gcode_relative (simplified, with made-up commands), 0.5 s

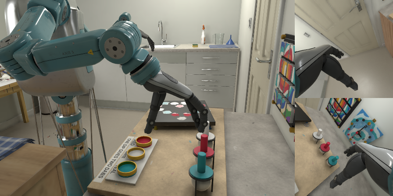R 356 -660 205, 0 0 -100, 100 -9 0, 96, tips 15 -12 123, 22 106 124, 4 106 125. L 454 337 269, 0 0 -100, -100 0 0, 96, tips 15 12 123, 21 -106 124, 4 -106 125. Base. Camera 223 -1107 432, 16 94 -32, 98 -18 -4

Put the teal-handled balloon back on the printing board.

M2
